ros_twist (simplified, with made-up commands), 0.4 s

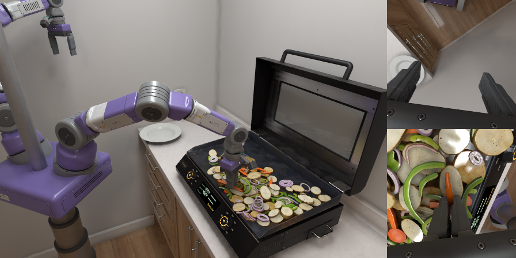R 198 -689 153, 0 0 -100, -93 37 0, 9. L 377 173 572, 0 0 -100, 0 100 0, 94. Camera -578 -831 780, 84 32 -45, 35 -94 -2

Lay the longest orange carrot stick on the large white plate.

right_twist: {linear: {x: 0.010, y: 0.014, z: 0.100}, angular: {x: 0.00, y: 0.00, z: 0.00}}
right_gripper: {position: 0.008}
left_twist: {linear: {x: 0.000, y: 0.000, z: 0.000}, angular: {x: 0.00, y: 0.00, z: 0.00}}
left_gripper: {position: 0.094}
